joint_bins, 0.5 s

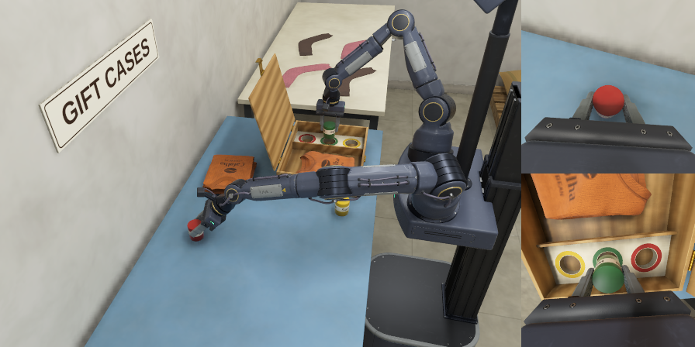R joints 20 31 17 103 -38 51 -70, 456 -273 96, 0 0 -100, 100 -1 0, 50. L joints 20 76 28 35 -71 30 -151, 821 355 44, 69 15 -71, 21 -98 0, 49. Torso joints 510. Base. Camera 276 1348 1113, 23 -76 -61, -97 -26 -5

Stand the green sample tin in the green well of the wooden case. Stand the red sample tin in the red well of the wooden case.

129 129 127 128 128 126 126 104 128 128 128 128 128 128 128 104 128 128 128 128
